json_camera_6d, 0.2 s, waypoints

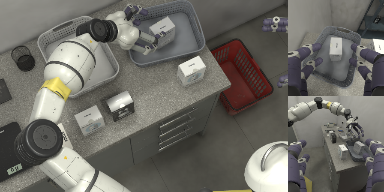R 496 -164 1641, -97 21 12, -17 -94 30, 202, tips 29 -117 235, 29 116 235, -29 116 235, -29 -116 235. L 20 -283 1831, 62 -16 77, 57 76 -31, 101, tips 29 63 234, 29 -63 235, -29 -63 234, -29 63 234. Camera 1778, -1 -37 -93
{"right": {"position": [0.496, -0.164, 1.641], "rotation": [-0.176, -0.270, -0.947, -0.166, -0.940, 0.299], "gripper": 0.202, "thumb": [0.029, -0.117, 0.235], "index": [0.029, 0.116, 0.235], "middle": [-0.029, 0.116, 0.235], "ring": [-0.029, -0.116, 0.235]}, "left": {"position": [0.020, -0.283, 1.831], "rotation": [0.537, -0.628, -0.564, 0.571, 0.762, -0.305], "gripper": 0.101, "thumb": [0.029, 0.063, 0.234], "index": [0.029, -0.063, 0.235], "middle": [-0.029, -0.063, 0.234], "ring": [-0.029, 0.063, 0.234]}}

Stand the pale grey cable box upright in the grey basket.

{"right": {"position": [0.496, -0.164, 1.642], "rotation": [-0.178, -0.270, -0.946, -0.168, -0.939, 0.299], "gripper": 0.202, "thumb": [0.029, -0.117, 0.235], "index": [0.029, 0.116, 0.235], "middle": [-0.029, 0.116, 0.235], "ring": [-0.029, -0.116, 0.235]}, "left": {"position": [-0.002, -0.281, 1.796], "rotation": [0.541, -0.629, -0.559, 0.565, 0.764, -0.313], "gripper": 0.101, "thumb": [0.029, 0.063, 0.234], "index": [0.029, -0.064, 0.234], "middle": [-0.029, -0.064, 0.234], "ring": [-0.029, 0.064, 0.234]}}
